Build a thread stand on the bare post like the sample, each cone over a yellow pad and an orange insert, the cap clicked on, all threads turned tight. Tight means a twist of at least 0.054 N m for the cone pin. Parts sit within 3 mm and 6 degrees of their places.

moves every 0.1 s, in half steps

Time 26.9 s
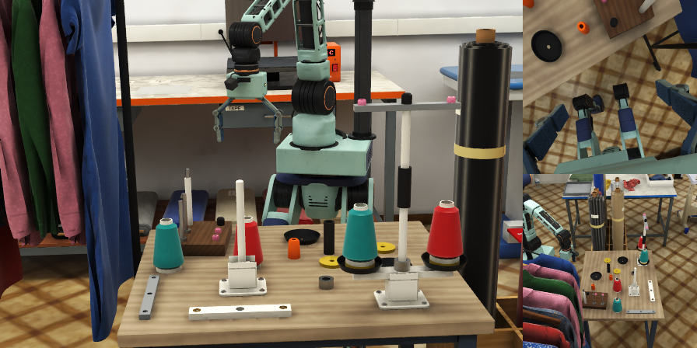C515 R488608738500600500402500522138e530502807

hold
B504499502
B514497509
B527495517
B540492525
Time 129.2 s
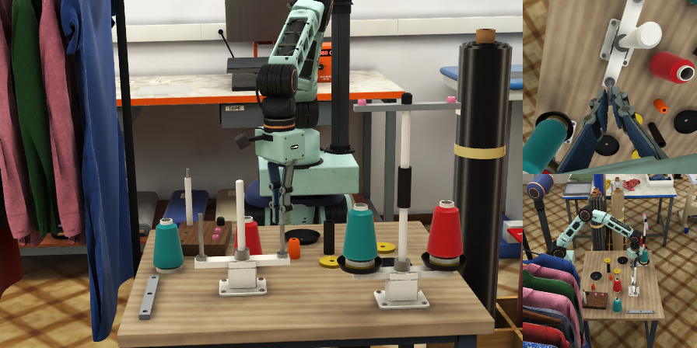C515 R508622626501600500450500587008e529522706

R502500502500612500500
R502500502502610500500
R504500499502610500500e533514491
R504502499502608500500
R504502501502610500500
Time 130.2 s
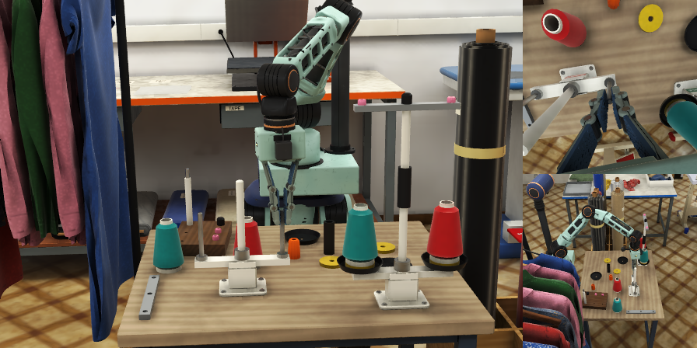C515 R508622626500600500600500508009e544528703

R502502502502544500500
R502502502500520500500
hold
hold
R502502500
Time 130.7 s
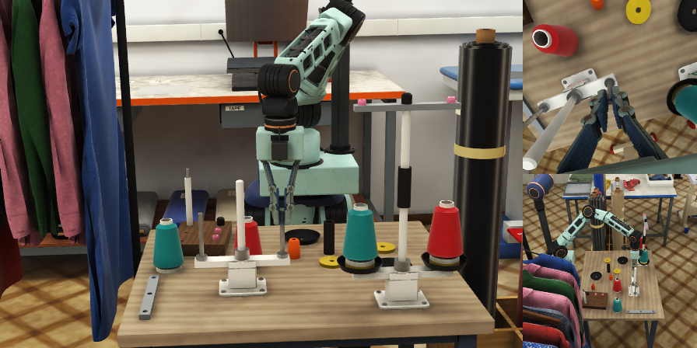C515 R508622626500600500600500494008e545529703

hold
R502502498
R502502500500498498513
hold
R500502500500500498500
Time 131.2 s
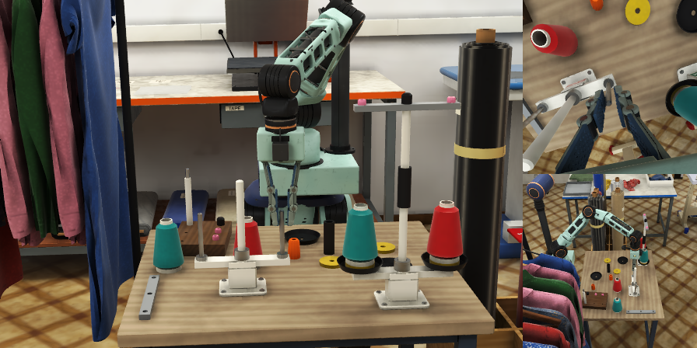C515 R509623626501600500600499495022e545529703

R498500498
R498496498
R500482500
R500466500
R500456500
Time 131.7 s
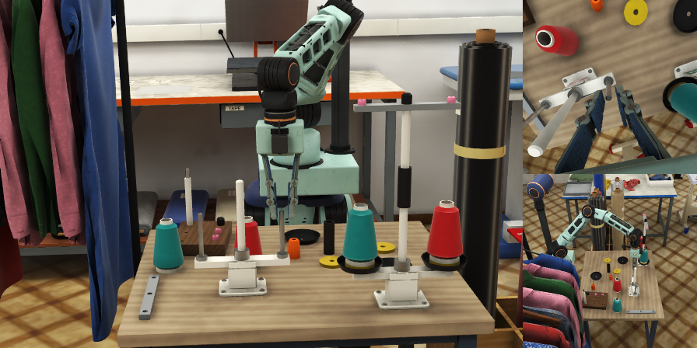C515 R509619626501600500600499494022e545528703

R503456504500498500500
R522456515500486500500
R542458531500474500500e518472542
R553474551500468500500e520464558
R551496564502466500540e513458567
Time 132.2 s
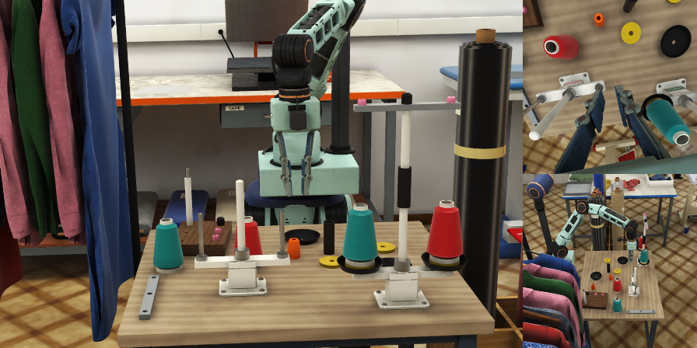C515 R518608634501600500599499514022e547521713

R548518568502464500540
R549534566500464500540
R557544549500464500540
R564546528502466500540
R571552504502466500540
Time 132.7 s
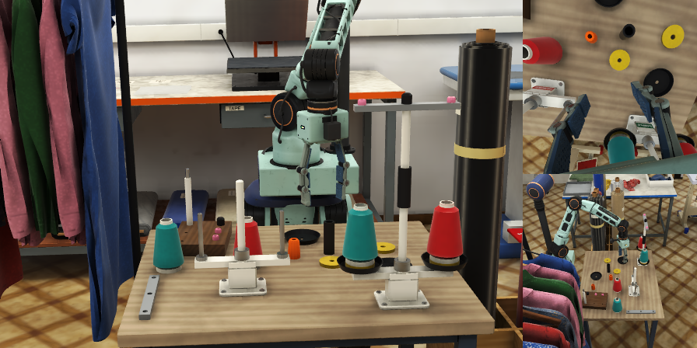C515 R533618647501600500589499546081e549514726

R576554492500464500536
R579558487500464500500
R581560487500464500500
R578562491500466500500
R572562498500466498500
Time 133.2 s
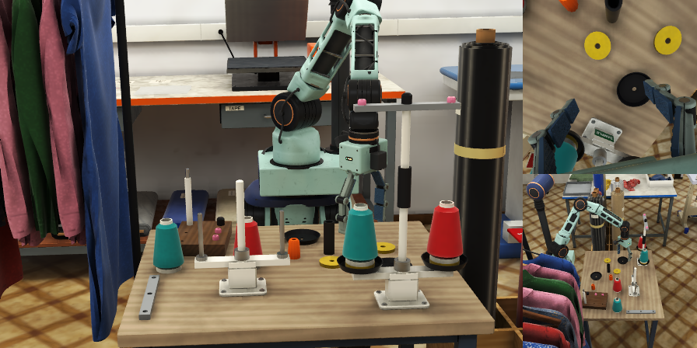C515 R555635645500600501569499573110e558521721

R571562504498466498500
R566562509498466498500
R556556513500470500500
R542544510500478500500
R523522507498488498500
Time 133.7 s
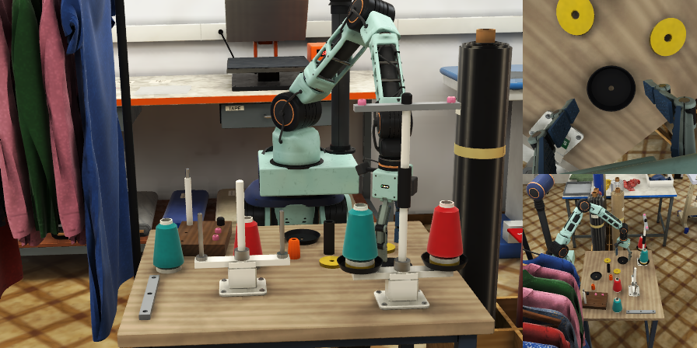C515 R569649647499600501547499588110e565527717

hold
hold
hold
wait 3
R498498498
hold
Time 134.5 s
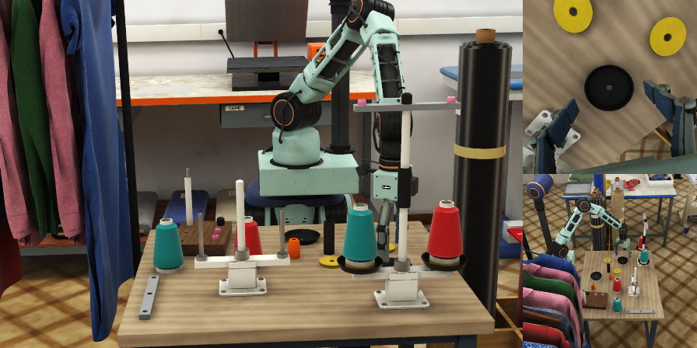C515 R569649647500600500546500589110e564527718

hold
hold
R500518500500502502500
R500532500
R500536500
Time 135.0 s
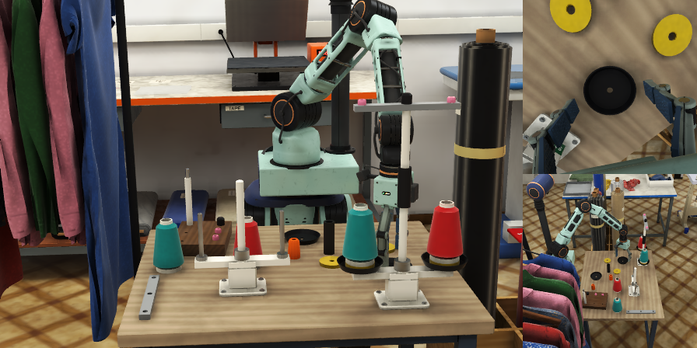C515 R569654647499600501547500588110e566528716

R498530500
R498522500
R500514502
R500506500
hold
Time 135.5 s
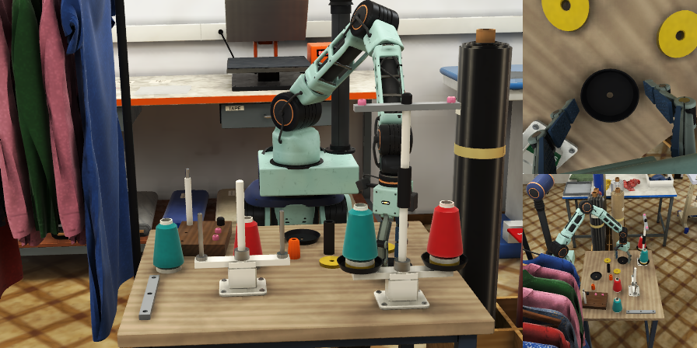C515 R569658647499600501547500588110e567531714

hold
R500500500500500500477
hold
hold
hold
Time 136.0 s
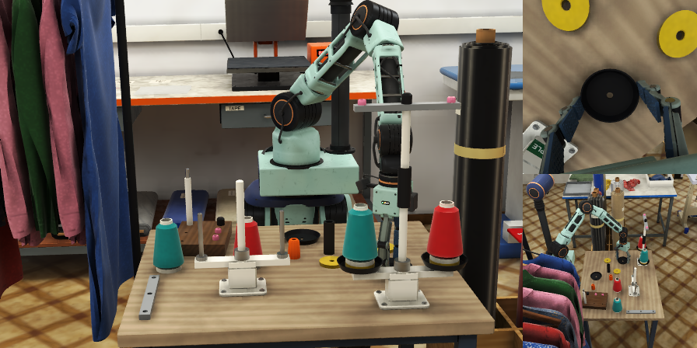C515 R569658647499600501547500588090e566531714

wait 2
R500498500500500500496
R500492500
R496482499500498500500
R477462493500488500500
R456442486500476500500
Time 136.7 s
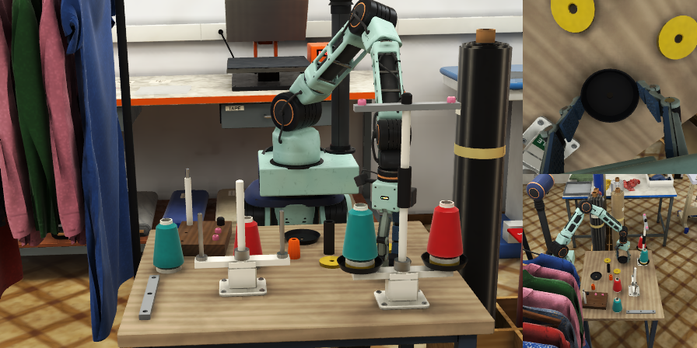C515 R567654646499600500544500590090e565529715

R439428480500466500500
R435422479500462500500
R434420477502462500500
R434420477502462500500
R432420477500462502500
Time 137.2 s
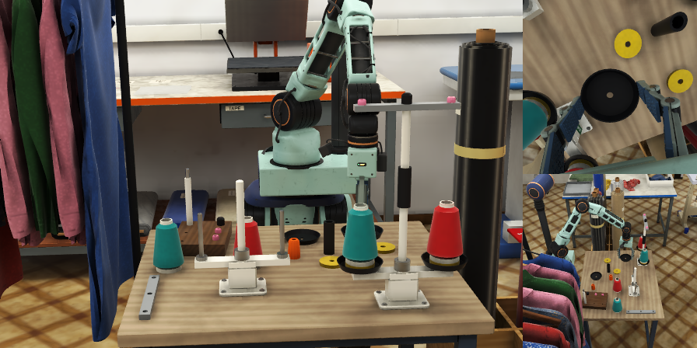C515 R552635641500600501514499599090e550519717

R432420477500462502500
R432420477500462500500
R434424477500464500500
R432420477500462500500
R435422479500462500500
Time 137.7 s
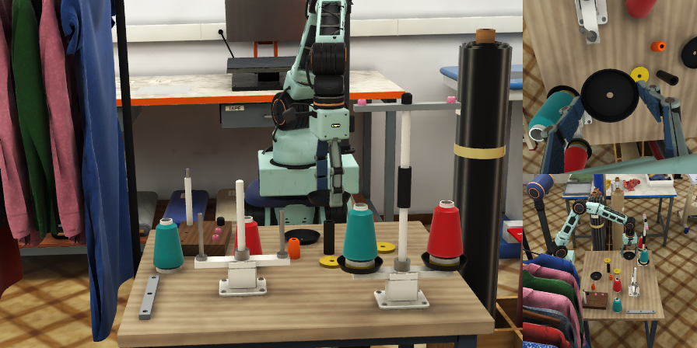C515 R532611634500600500475500597090e539515718

R435432479500462500500
R432446477500462502500
R432490475500462502500
R436534476500464500500
R445556479500468500500
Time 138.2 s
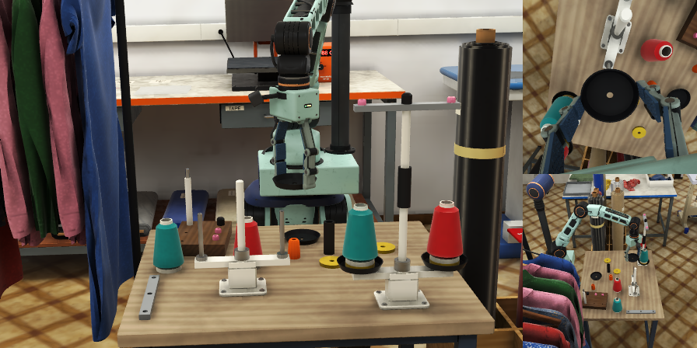C515 R514603628499600501443499582090e531517713

R460552485500476500500
R479532493500486500500
R494510499498496500500
hold
R500498500
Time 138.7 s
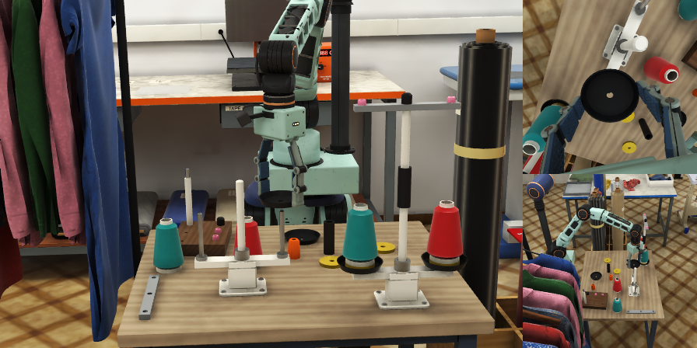C515 R508611626499600500433499575090e528519709

R500502498
R502514498
R504524497498500500500
R504524497
R502518500
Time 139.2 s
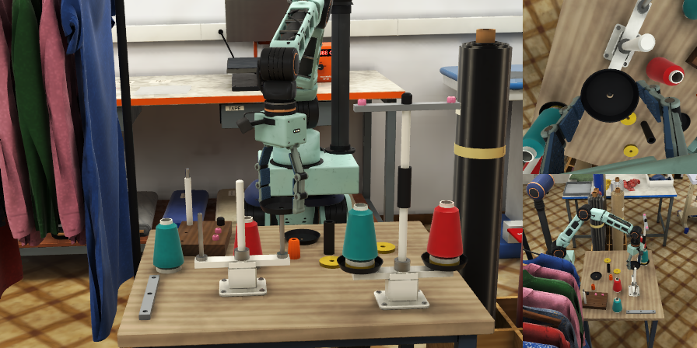C515 R508614626499600500433500575090e529520708

R500524500e509508493
R500536500
R500548500
R500554500
R500556498
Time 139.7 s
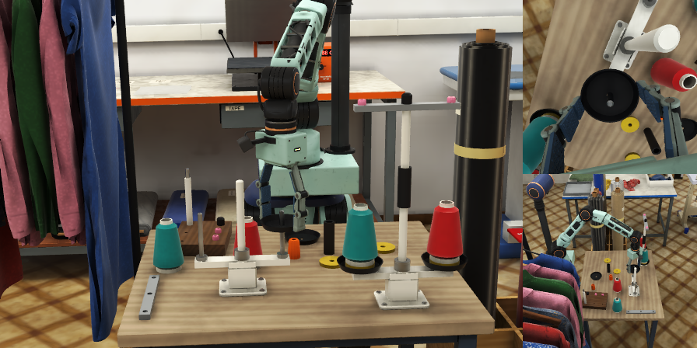C515 R508625626499600500433500575090e530523705

R500556500
R500550500
R500544500
R500528500
R500516500
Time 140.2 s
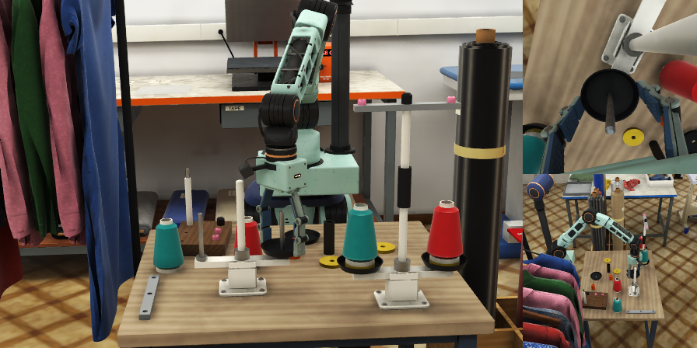C515 R508638626499600500433500575090e530526701

hold
hold
hold
R500500500500500500512
hold
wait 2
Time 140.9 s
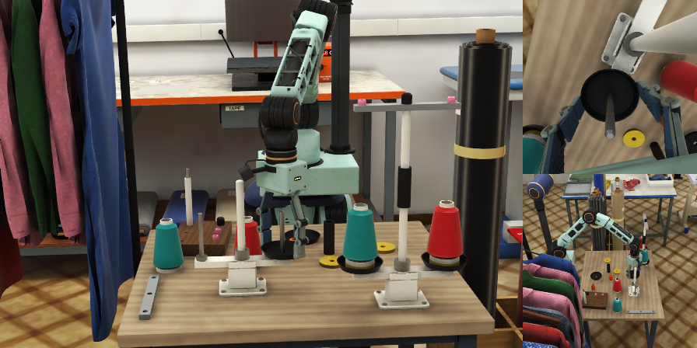C515 R508639626499600500433500575090e530527701

hold
hold
hold
hold
R500496500
R500482500
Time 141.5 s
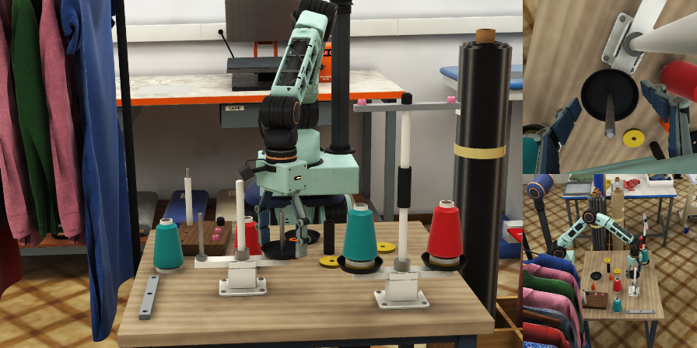C515 R508638626499600500433500575102e530527701

R501468506
R504460532502496500500
R511460563504492497500
R516472587503488495500
R518488601505486495508
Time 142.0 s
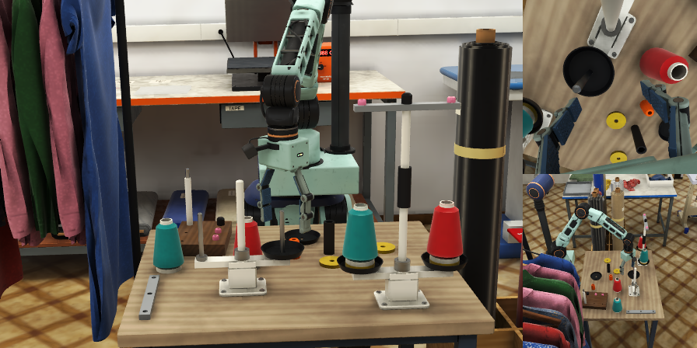C515 R511629640501600501429500570102e530517712

R520498604507486495500
R519498606507484495500
R519498606507484495500
R519500606510486497500
R520506604510486497500
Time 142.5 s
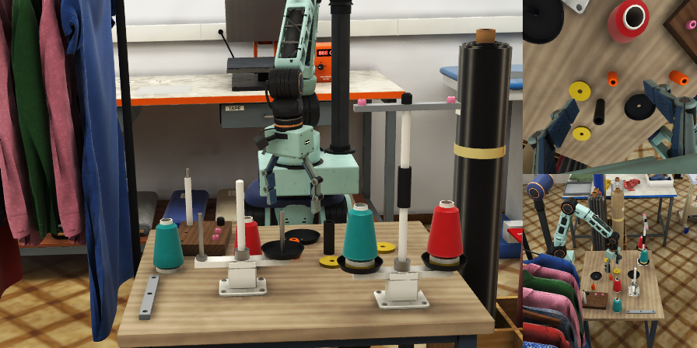C515 R516629669505600507419499559110e527507732

R520512604509486495500
R518522603507486495500
R517534597508486497500
R515554583508488497500
R511570565506492497500
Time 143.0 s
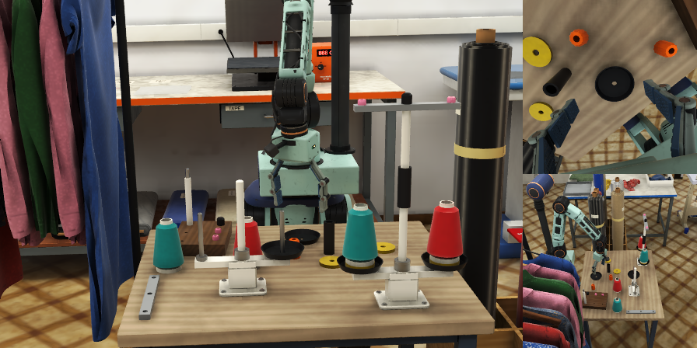C515 R521639695507599514413499549110e524503744

R508572541504494499500
R503562520
R501536506502500500500
R500510502
hold
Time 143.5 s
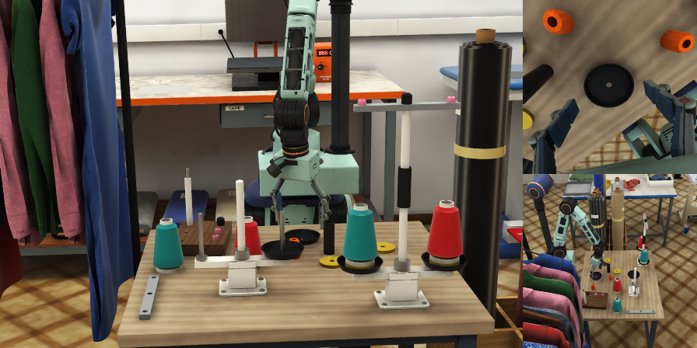C515 R521649699507599516412499547110e526506734

hold
R500516500
R500530500500500498500
R500534500
R498528500
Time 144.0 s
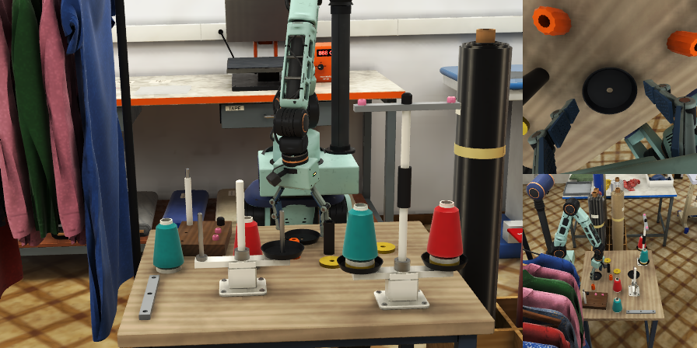C515 R521655699508598516412499547110e527508729

R498520500
R500512498
R502506498
hold
R500500500
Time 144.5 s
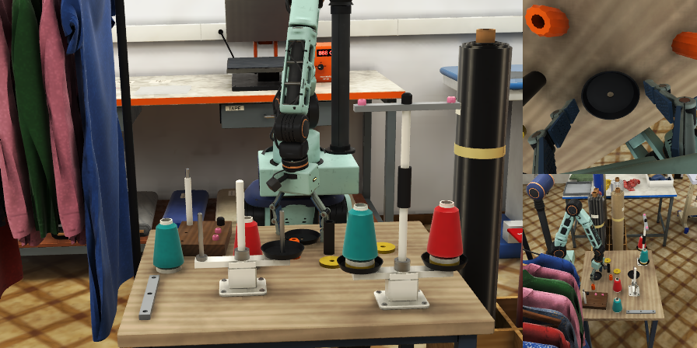C515 R521658699508598515412500547110e527510725

R500500500498500500477
hold
hold
hold
R500498500
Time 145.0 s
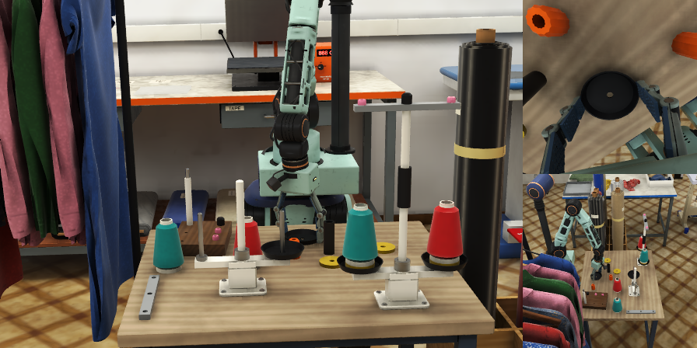C515 R521658699508599515412500547088e527509726

R500492500
R496482499
R481466480
R466452460
R453440450502500500500
